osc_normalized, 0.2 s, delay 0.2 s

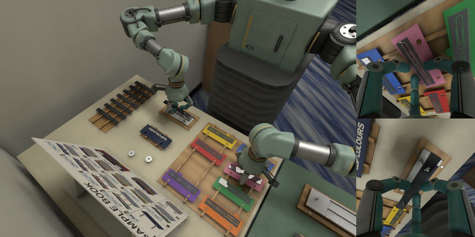R 368 -182 54, -6 -1 -100, -100 -4 6, 20, tips 0 -19 133, 14 10 132, -14 10 131. L 412 189 11, -7 -1 -100, 99 14 -7, 26, tips 0 25 132, 15 -11 132, -15 -11 132. Base. Camera 820 204 708, -49 -41 -77, -65 76 1

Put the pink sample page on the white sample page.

[-0.004, -0.003, -0.108, 0.006, -0.019, 0.000, 0.93, 0.000, 0.000, 0.000, 0.000, 0.000, 0.000, 0.000, 0.000, 0.000, 0.000, -0.002, 0.053, 0.000, 0.000, 0.000, 0.85, 0.000, 0.000, 0.000, 0.000, 0.000, 0.000, 0.000, 0.000, 0.000, 0.000, 0.000, 0.000]
